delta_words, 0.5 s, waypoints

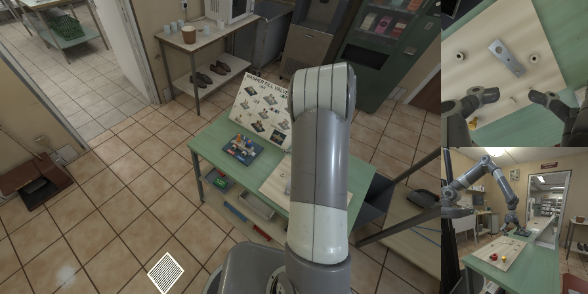R 380 777 475, -1 100 0, -28 -1 96, 47, tips 0 -36 158, 30 125 157, 0 34 160, -30 125 157. Base. Camera 877, 0 78 63, 100 0 0

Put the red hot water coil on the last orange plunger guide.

R right 135 down 26 near 111 ccw 8 tipright 1 open 1t500500500i500500500m500500500r500499500 B500500500
